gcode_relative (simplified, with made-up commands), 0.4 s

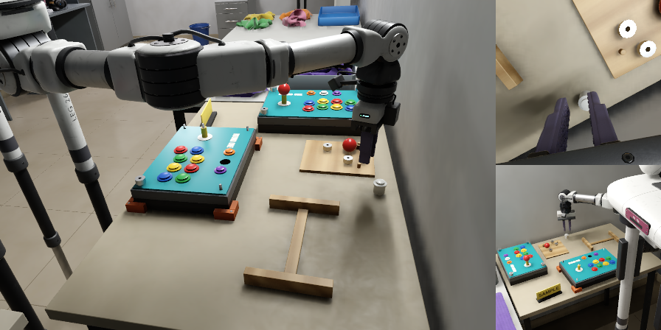R 863 183 90, -1 -1 -100, 21 98 -1, 22. Base. Camera 881 -501 480, -32 79 -52, 94 34 -7

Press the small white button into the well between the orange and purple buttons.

G91 G1 X22.8 Y0.4 Z-11.9 A-0.1 B0.1 C13.9 S22.3
